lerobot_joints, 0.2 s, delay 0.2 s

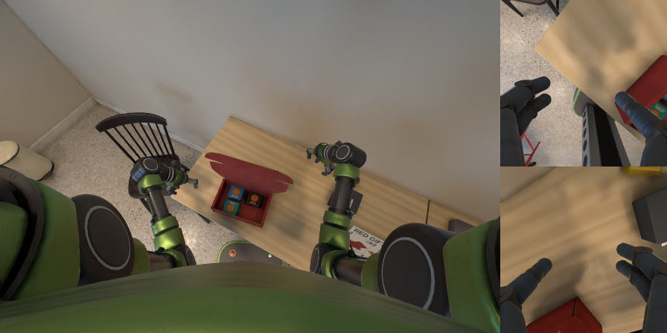R joints 13 -2 108 32 -76 120, 514 -271 1004, 14 -7 -99, -71 -70 -4, 78, tips 0 -48 145, 12 47 146, -12 47 147. L joints 31 -8 105 40 -105 82, 381 321 943, 0 0 -100, 26 -96 0, 78, tips 0 48 145, 12 -48 147, -12 -47 147. Torso joints 798. Base. Camera 95 4 1783, 44 3 -90, 7 -100 0
{"right_j1.pos": 13.3, "right_j2.pos": -2.3, "right_j3.pos": 108.3, "right_j4.pos": 32.0, "right_j5.pos": -76.4, "right_j6.pos": 119.6, "right_grip.pos": 62, "right_thumb_x.pos": 0.0, "right_thumb_y.pos": -47.7, "right_thumb_z.pos": 145.3, "right_index_x.pos": 11.5, "right_index_y.pos": 47.2, "right_index_z.pos": 146.4, "right_middle_x.pos": -11.5, "right_middle_y.pos": 47.2, "right_middle_z.pos": 146.8, "left_j1.pos": 30.9, "left_j2.pos": -8.3, "left_j3.pos": 105.2, "left_j4.pos": 40.0, "left_j5.pos": -105.3, "left_j6.pos": 82.3, "left_grip.pos": 62, "left_thumb_x.pos": 0.0, "left_thumb_y.pos": 47.5, "left_thumb_z.pos": 145.2, "left_index_x.pos": 11.5, "left_index_y.pos": -47.5, "left_index_z.pos": 146.6, "left_middle_x.pos": -11.5, "left_middle_y.pos": -47.3, "left_middle_z.pos": 146.8, "t1.pos": 798.2, "forward.pos": 0.0, "left.pos": 0.0, "turn_left.pos": 0.0}

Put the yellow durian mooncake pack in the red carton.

{"right_j1.pos": 25.9, "right_j2.pos": 3.9, "right_j3.pos": 94.1, "right_j4.pos": 35.6, "right_j5.pos": -75.6, "right_j6.pos": 109.3, "right_grip.pos": 62, "right_thumb_x.pos": 0.0, "right_thumb_y.pos": -47.7, "right_thumb_z.pos": 145.3, "right_index_x.pos": 11.5, "right_index_y.pos": 46.7, "right_index_z.pos": 146.1, "right_middle_x.pos": -11.5, "right_middle_y.pos": 47.2, "right_middle_z.pos": 147.0, "left_j1.pos": 30.9, "left_j2.pos": -8.3, "left_j3.pos": 105.2, "left_j4.pos": 40.0, "left_j5.pos": -105.3, "left_j6.pos": 82.3, "left_grip.pos": 62, "left_thumb_x.pos": 0.0, "left_thumb_y.pos": 47.8, "left_thumb_z.pos": 145.2, "left_index_x.pos": 11.5, "left_index_y.pos": -47.2, "left_index_z.pos": 146.6, "left_middle_x.pos": -11.5, "left_middle_y.pos": -47.0, "left_middle_z.pos": 146.8, "t1.pos": 798.2, "forward.pos": 0.1, "left.pos": 0.0, "turn_left.pos": 0.0}
